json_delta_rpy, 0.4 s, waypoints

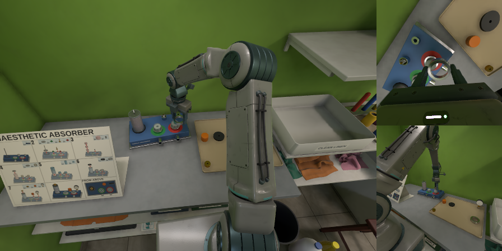R 601 95 124, 0 1 -100, -69 -73 0, 56. Base. Camera 2 139 723, 67 -10 -73, -15 -99 0

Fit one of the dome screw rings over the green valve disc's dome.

{"arm": {"position": {"x": 7.1, "y": 85.8, "z": 0.0}, "rotation": {"roll": -0.4, "pitch": -0.4, "yaw": 16.4}, "grip": 0.42}}
